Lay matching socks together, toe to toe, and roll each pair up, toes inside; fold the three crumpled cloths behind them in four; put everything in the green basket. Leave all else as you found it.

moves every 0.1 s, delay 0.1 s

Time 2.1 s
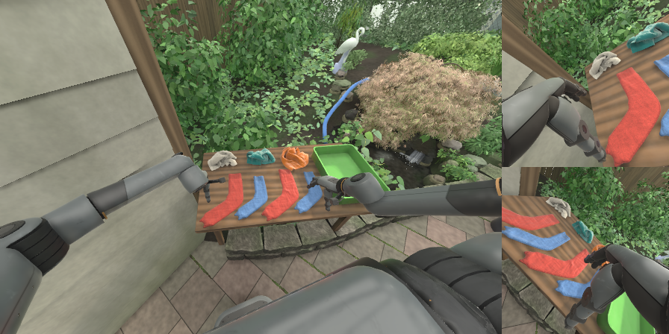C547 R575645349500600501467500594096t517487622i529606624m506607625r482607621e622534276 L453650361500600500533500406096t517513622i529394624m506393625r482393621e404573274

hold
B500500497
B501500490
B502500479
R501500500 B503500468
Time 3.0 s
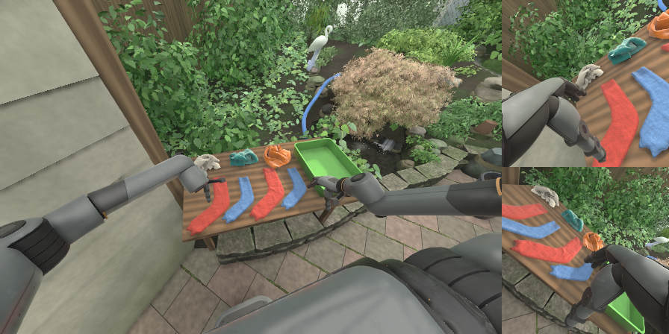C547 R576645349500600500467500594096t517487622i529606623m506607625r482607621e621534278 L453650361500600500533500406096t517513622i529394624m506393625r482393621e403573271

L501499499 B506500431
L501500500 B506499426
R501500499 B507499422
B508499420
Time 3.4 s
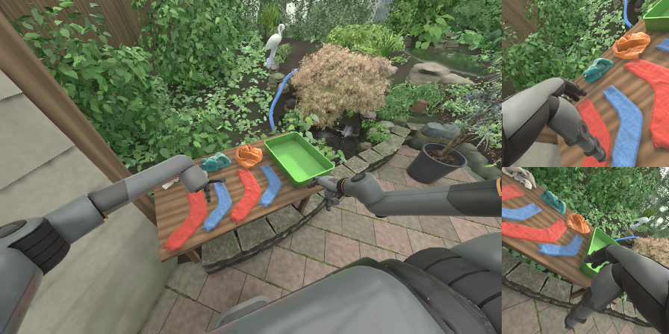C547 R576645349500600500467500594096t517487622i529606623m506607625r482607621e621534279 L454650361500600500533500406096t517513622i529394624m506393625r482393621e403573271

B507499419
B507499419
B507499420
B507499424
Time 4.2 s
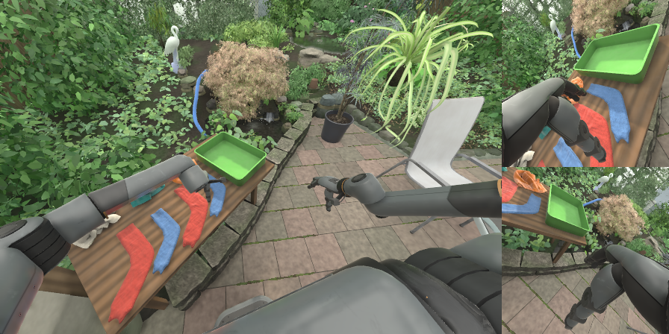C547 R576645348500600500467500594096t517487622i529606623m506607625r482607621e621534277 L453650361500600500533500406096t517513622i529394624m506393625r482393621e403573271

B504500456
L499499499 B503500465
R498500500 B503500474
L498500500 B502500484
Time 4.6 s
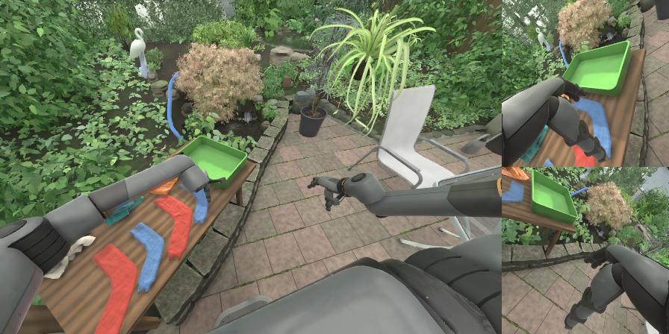C547 R576645349500600500467500594096t517487622i529606623m506607625r482607621e621534276 L453650361500600500533500406096t517513622i529394624m506393625r482393621e404573273

R498499501 L498500499
L498500499 B508500499
L499500499 B521500501
B536500501
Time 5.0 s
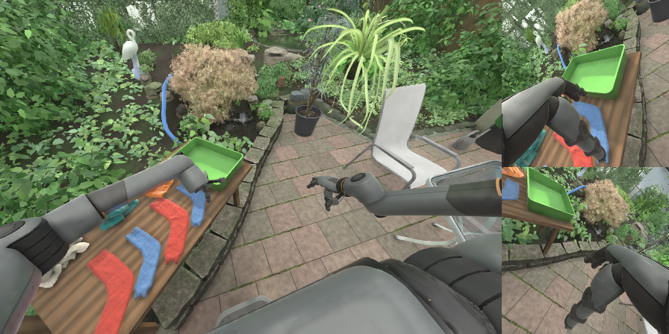C547 R575645350500600501467499594096t517487622i529606623m506607625r482607621e622534276 L453650361500600500533500406096t517513622i529394624m506393625r482393621e404573274

B547500502
B554500502
B555500502
B551500502
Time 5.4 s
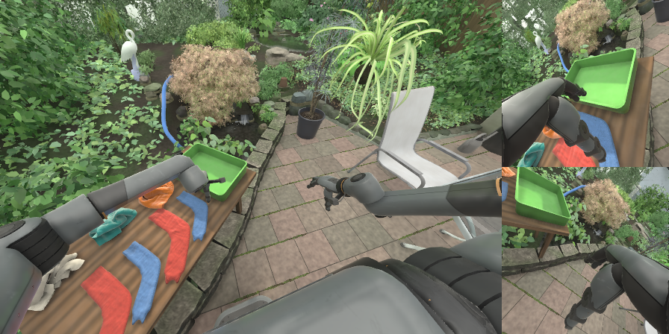C547 R575645349500600500467500594096t517487622i529606623m506607625r482607621e623534272 L453651361500600500533500406096t517513622i529394624m506393625r482393621e405573270

B543500501
B531500500
B516500500
B504500503
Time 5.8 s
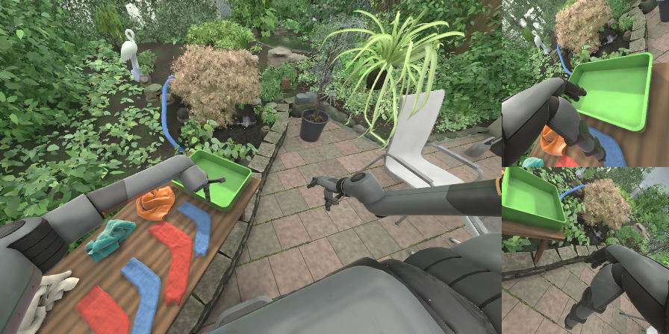C547 R576645348500600500467500594096t517487622i529606623m506607625r482607621e623534274 L453651360500600499533499406096t517513622i529394623m506393625r482393621e405573272

B501500511
B502500524
R498500500 L498500499 B504500538
B505500549
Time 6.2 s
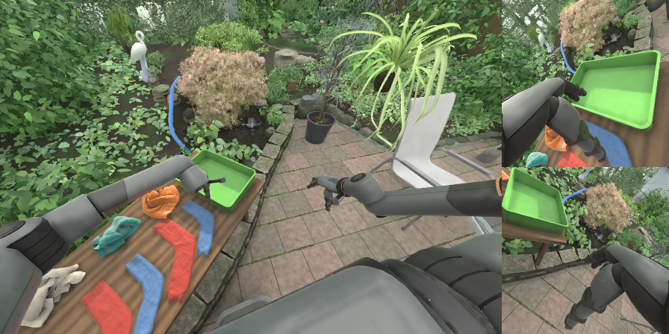C547 R575645349500600501467499594096t517487622i529606623m506607625r482607621e622534275 L453650361500600500533500406096t517513622i529394623m506393625r482393621e404573277

R496500504 B507500558
B508500566
L499499498 B509501572
R500499498 B509501577
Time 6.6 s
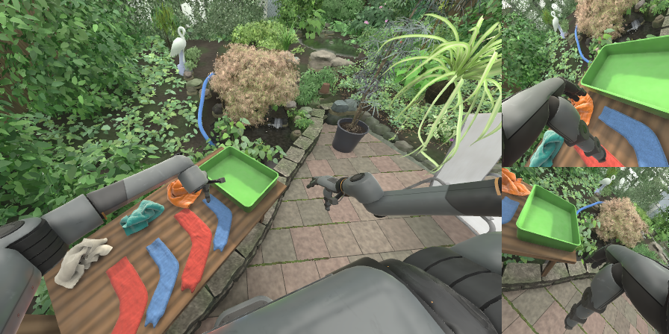C547 R575645349500600500467500594096t517487622i529606623m506607625r482607621e623534272 L453651360500600499533499406096t517513622i529394623m506393625r482393621e406573276

L499499499 B509501578
B509501578
R499500501 B509501576
B508501572
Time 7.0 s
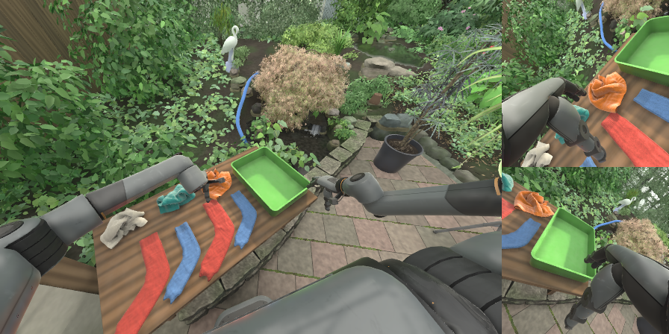C547 R575645349500600500467500594096t517487622i529606623m506607625r482607621e623534272 L453650361500600500533500406096t517513622i529394623m506393625r482393621e406573276

B507501565
B507501557
R501499498 B506500547
B504500536
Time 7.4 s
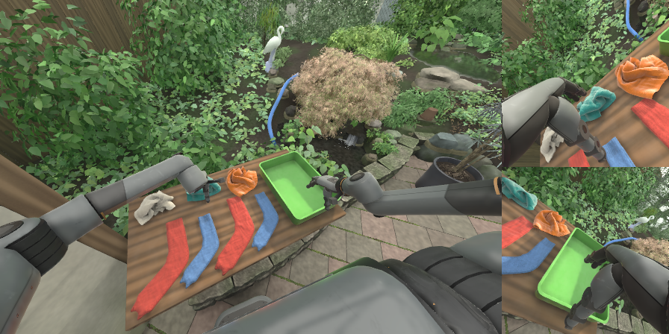C547 R575645349500600500467500594096t517487622i529606623m506607625r482607621e623534274 L453650361500600500533500406096t517513622i529394623m506393625r482393621e405573275

L502500500 B503500524
R502501499 B502500512
R503500498 L503499500
hold
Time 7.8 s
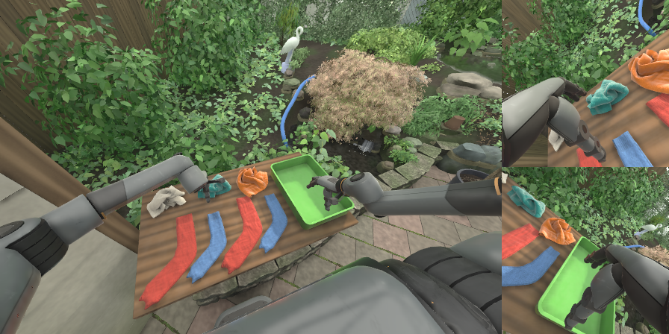C547 R575645349500600500467500594096t517487622i529606623m506607625r482607621e622534276 L453650361500600500533500406096t517513622i529394623m506393625r482393621e404573274

hold
hold
R499500501
hold
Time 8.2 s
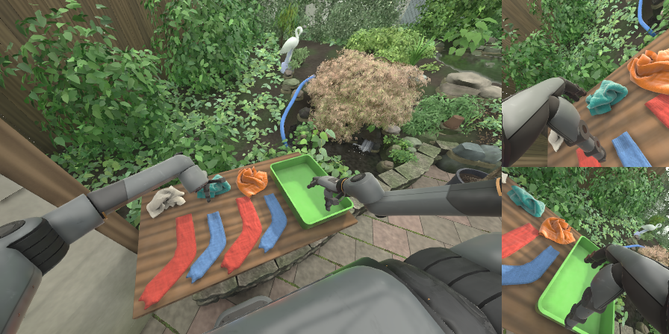C547 R575645349500600501467500594096t517487622i529606623m506607625r482607621e622534276 L453650361500600500533500406096t517513622i529394623m506393625r482393621e404573274

hold
hold
hold
L500501498500499499500
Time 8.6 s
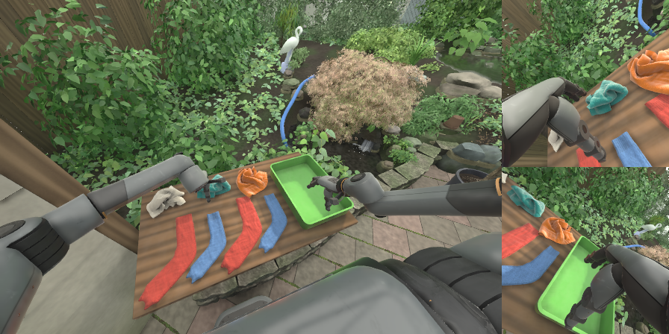C547 R575645349500600500467500594096t517487622i529606623m506607625r482607621e622534276 L453650361500600500533500406096t517513622i529394623m506393625r482393621e404573274

L500503495499496495500
L500505490498493490500e493500494
L500508484496489486500e491500492
L500509480495485482500e488500488
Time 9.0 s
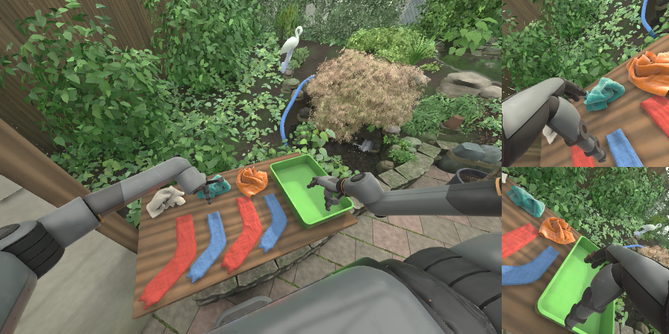C547 R575645349500600500467500594096t517487622i529606623m506607625r482607621e622534276 L454652358510599498540494409096t517513622i529394623m506393625r482393621e403573272

L501509475494480478500e485500485
L501508472492475474500e483500481
L500507469490471471500e481499478
L498504468488466469500e480498475
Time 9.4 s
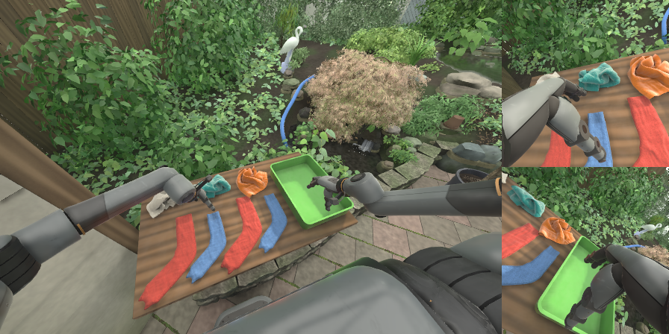C547 R575645349500600500467500594096t517487622i529606623m506607625r482607621e622534276 L455655346545589497561467428096t517513622i529394623m506393625r482393621e397573266

L497501466485461468500e480498472
L494498467483456467500e480496469
L490495468480452466500e480494466
L486493469477448466500e481492464
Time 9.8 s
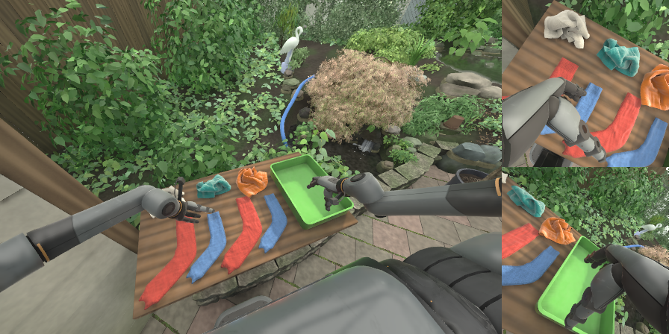C547 R575645349500600500467500594096t517487622i529606623m506607625r482607621e622534276 L455654333577560520563425482096t517513622i529394623m506393625r482393621e388572254

L481493470475445467500e482490463
L476493471472442467500e484487462
L472494471470440468500e487486462
L469496471469440470500e489483462
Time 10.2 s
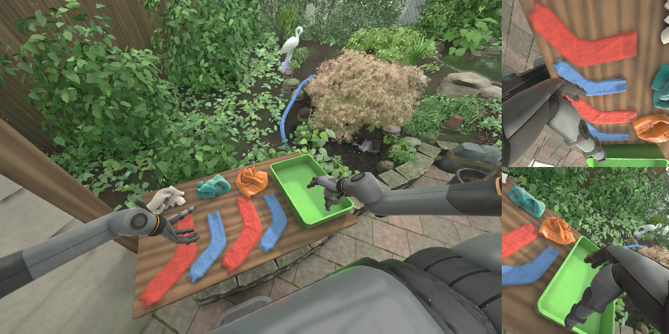C547 R575645349500600500467500594096t517487622i529606623m506607625r482607621e622534276 L445650322564541565504413550096t517513622i529394623m506393625r482393621e380567238

L466498470468440471500e491480464
L464499469467440472500e494480466
L465500467467441473500e496479467
L466501467469443475500e498477470
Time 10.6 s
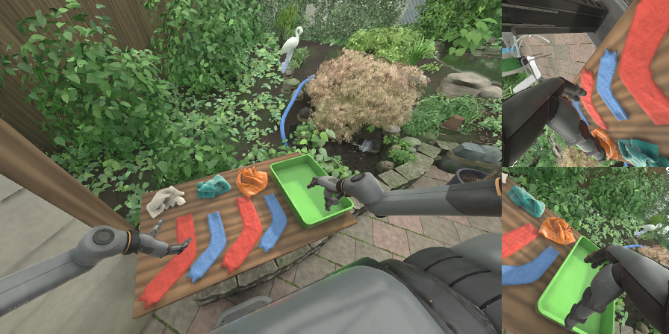C547 R575645349500600500467500594096t517487622i529606623m506607625r482607621e622534276 L429650309515562577424457548096t517513622i529394623m506393625r482393621e376559223

L467502467470445477500
L470501467472448479500
L474501468475452481500
L477501470478457483500
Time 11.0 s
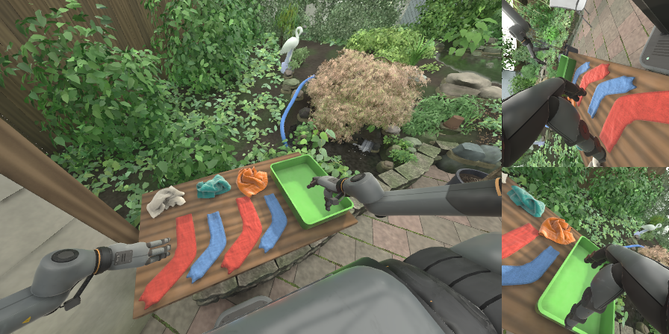C547 R575645349500600500467500594096t517487622i529606623m506607625r482607621e622534276 L414652293489590542402496482096t517513622i529394623m506393625r482393621e376549211

L479501473481461485500
L483500477484466488500
L486500481487473490500
L490500485490479493500
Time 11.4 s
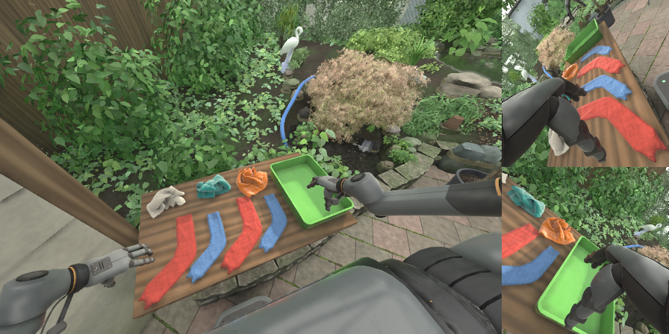C547 R575645349500600501467500594096t517487622i529606623m506607625r482607621e622534276 L406652281494599510427503432096t517513622i529394623m506393625r482393621e377541204

L493500490493485495500
L496500494496492497500
hold
hold
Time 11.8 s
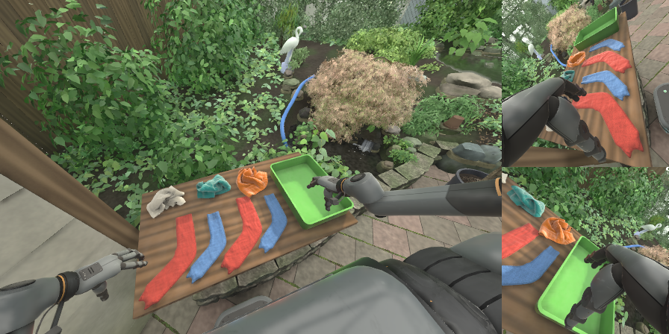C547 R575645349500600501467500594096t517487622i529606623m506607625r482607621e622534276 L404652277500600500442500419096t517513622i529394623m506393625r482393621e378538202

hold
R491500500t500502501i500499501m500499500r500498500 L500500500500500500500t500498501i500501501m500501500r500502500
R482501500500499500500t500509503i500495502m500497501r500497500 Lt500491503i500505502m500503501r500503500
R475501500t500502500i500499500m500499500 Lt500498500i500501500m500501500r500503500
R471501500500499500500t500514503i499491502m500493500r500497500 Lt500486503i499509502m500507500r500503500
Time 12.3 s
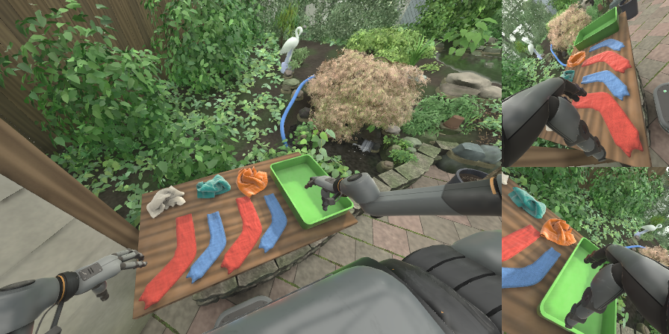C547 R572645349500600501466500594096t517490623i529604624m506606625r482605621e621535277 L403652277500600500442500419096t517510623i529396624m506394625r482395621e378538202

R467501500t500499500i500499501m500497500 Lt500501500i500501501m500503500
R465502499500499500500t500500501i500498500m500499500r500498500 Lt499500500i500502500m500501500r500502500
R461502499500498500500t500497500m500501500r500498500 Lt500504499m500501500r500502500
R458501499500498500500t500501500i500498500m500498500r500498500 Lt500499500i500502500m500502500r500503500
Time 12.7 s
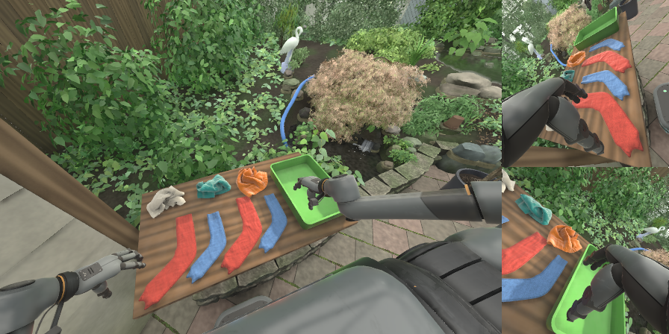C547 R558646349500600500465500594090t517495624i528600625m506602625r482602621e622545279 L404652277500600500441500419090t517506624i528400625m506398625r482398621e378538202

R455501499500498500500t500503501m500499500r500497500 Lm500501500r500503500
R453502500500498500500t500513502i500494501m500497500r500496500 Lt500487503i499508502m500503500r500504500
R451502500500498500500t500501500i500498500m500496500 Lt500499500i500502500m500504500
R449501500500498500500t500498499i500497500r500496500e479540519 Li500503499r500504500
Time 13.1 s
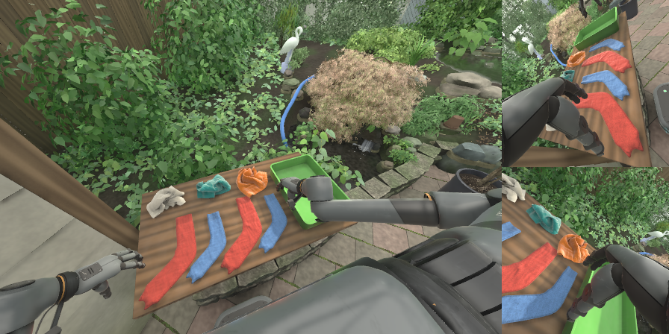C547 R538647349500600500463500593085t517498625i528597625m506601625r483599621e619562284 L404652277500600500441500419086t517504624i528403625m506400625r483401621e378538202

R448501500500498500500m500496499e474539521 Lt500504498m500504500
R447502500501498500500i500497500m500496500r500496500e470538520 Lt500500499i500502500m500504500r500503500
R446503499501498500500m500496500 Lt500498499i500501500r500502500
R445502499500498500500t500501499i500497499m500496500r500497500 Lt500496500i500503500m500504500r500503500
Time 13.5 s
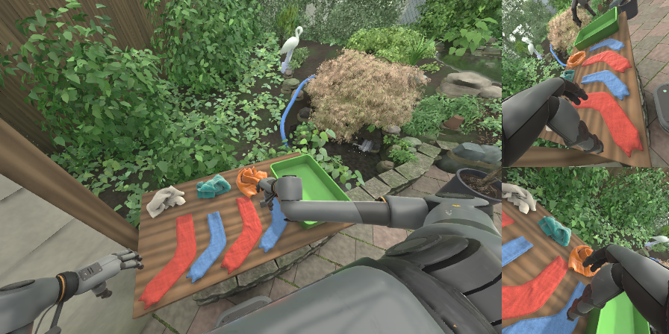C547 R516648349500600500460500592081t517497625i528594625m506596624r483595621e608579292 L404652277500600500441500419081t517503624i528406625m506405625r483405621e378537202

R445502499500498501500t500503500 Li500499500m500500499
R445502500500497501500t500504500i500497500m500496500r500497500 Lt500490501i500505501m500503500r500504500
R445502500t500504500e454518519 Lt500499500i500502500r500502500
R445502499500498500500i500497500m500496500r500496500e452514518 Lt500497500i500502500m500502500r500504500
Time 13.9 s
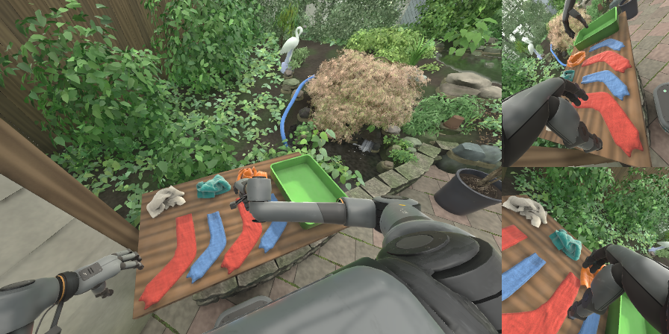C547 R492649349500600500457500590076t517499624i528591624m506592624r483592621e589593301 L404652277500600500441500419074t517498624i528407625m506407624r483408621e378538202

R446502499500498500500t500503500m500498500e452511514 Lt501487500i500507500m500505500
R447502500501498500500t500503500i500497500m500497500r500496500e452508511 Lt500498500i500502500r500504500
R448501500501498501500t500503500r500498500 Lt500499499i500503499
R449502499500498501500t500503500i500497500m500496500r500497500 Lt500496499i500503500m500504500r500503500
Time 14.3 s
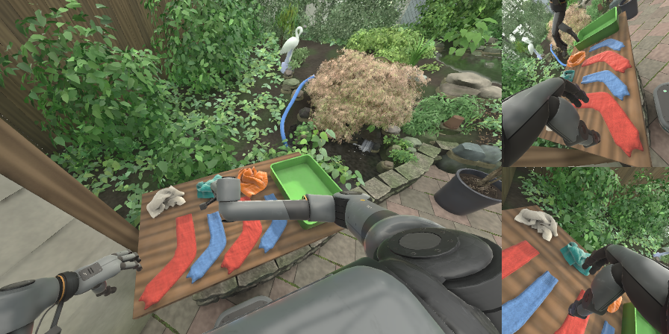C547 R468650349501600500454500589069t517503624i527588625m506588625r484588621e568598307 L404652277500600500441500419059t517489624i527414625m506412625r484412621e378538202

R451502499500498501500t500503500 Lt500501500i500501500m500502500
R453502500500498500500t500503500i500496500m500496500r500496500 Lt500496500i500504500m500503500r500503500
R456501500500498500500t500503500m500498500e457493502 Lt500488499i499509499m500505499
R458501500501498501500t500503500i500496500m500497500r500496500e459492500 Lt500498500i500503500m500504500r500504500
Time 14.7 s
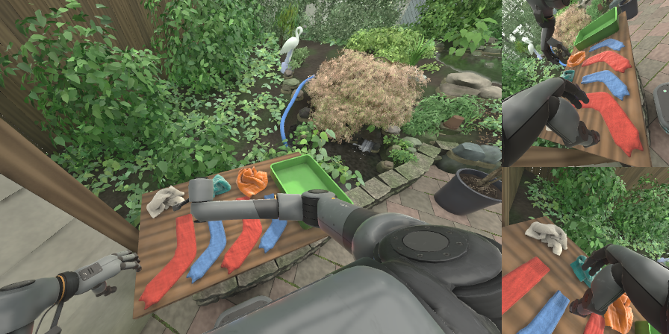C547 R446651348501600500452501588062t517506624i527585625m506584625r484585621e547598309 L404652277500600500441500419058t517490624i527416625m506415625r484415621e378538202

R461501500t500504500r500498500e462492497 Lt500493499i500504500m500504500
R463501500500499501500i500497500m500497500r500497500 Lt500504500i500499500
R467501500t500504500 Lt500502500r500502500
R470501500500499501500t500504500i500497500m500496500r500497500 Lt500502500i500501500m500502500r500503500
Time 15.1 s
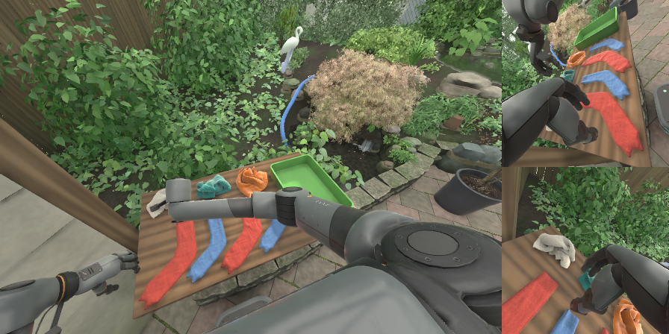C547 R428652348500600500450500586055t517510624i527581625m506581625r484581621e529594308 L404652277500600500441500419045t517482623i526421625m506420624r484419621e378538202

R474501500501499500500t499504500m500497500 Lt500496500i500502500m500501500r500503500
R479500500501499500500t499500500i500499500m500499500r500498500e477487496 Lt500499500m500501500
R489500500t500509499i500494500m500497500e489491500 Lt500495500i500503500m500501500
Rt500502500i500499500m500499500 Lt500502500i500500501
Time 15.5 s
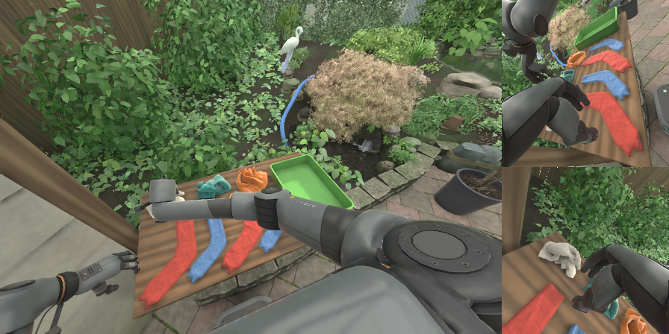C547 R417652348501600500448500586048t517513624i526578625m506578625r485578621e517589305 L404652277500600500441500419044t517483623i526422625m506422624r485422621e378538202

R501500500t500506500i500497500m500498500 Li500499500
Rt500498500i500502500m500501500 Li500499500
Ri500502500 Lt500501500
R500504499e501503500 L500503500e500503500
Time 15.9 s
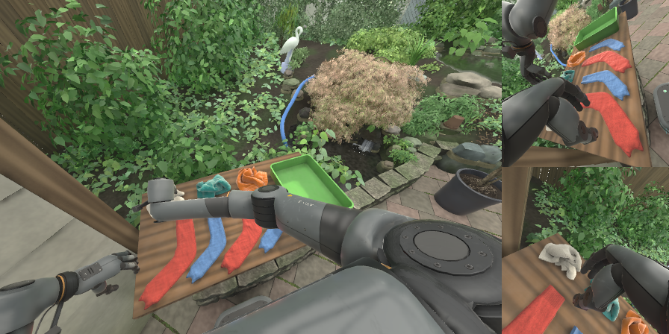C547 R416652348500600500448500586041t517518624i526575625m506576625r485578621e516589305 L403652277500600500441500419045t517484623i526423625m506423624r485422621e378537202

R500510500e500509500 L500510500e500509500
R500516500e500516500 L500516500e500516500
R500521500e500520500 L500521500e500521500
R500526500e499522498 L501526500e499525501
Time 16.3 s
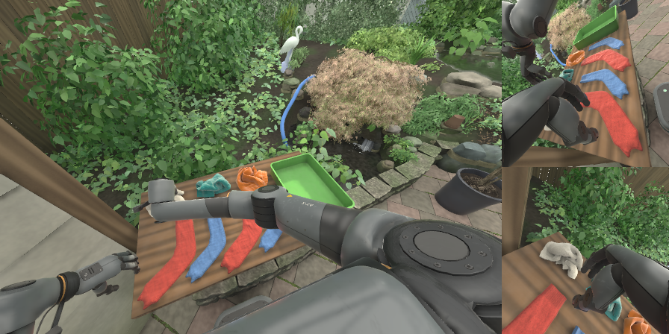C547 R416653348500600500448500586045t517516624i526577625m506577625r485578621e516589305 L404653277500600500441500419045t517484623i526423625m506423624r485422621e378538202

R500524500e499522499 L501524500e499524501
R500521500e500522500 L500522500e500522500
R500521500e500522500 L500522500e500522500
R501522500e500522500 L500521500e500522500
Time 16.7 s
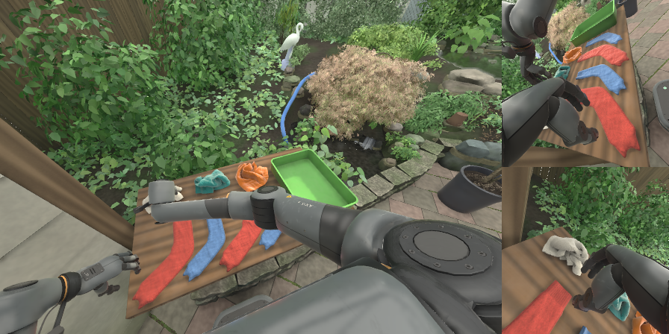C547 R416654348500600500448500586045t517516624i526577625m506577625r485578621e515589304 L404654277500600500441500419045t517484623i526423625m506423624r485422621e378539203

R500521500e501521500 L500520500e500520499
R500521501e500521500 L500521500e500521500
R500521500e500521500 L500522500e500522500
R500520500e501521500 L500521500e500521500
